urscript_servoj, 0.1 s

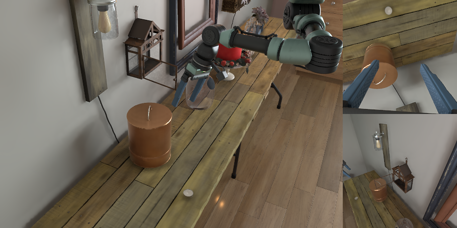R joints -83 90 92 124 -78 -72 9, 452 112 404, 32 -4 -94, 75 63 23, 80. Torso joints 786. Camera 599 1056 1004, -9 -82 -57, -100 10 2
servoj([-1.4512, 1.5638, 1.6088, 2.1569, -1.3576, -1.2644, 0.1638])
rq_move(0)
set_torso([0.786])

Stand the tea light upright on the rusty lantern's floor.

servoj([-1.5304, 1.5172, 1.6918, 2.1891, -1.2614, -1.1783, 0.3566])
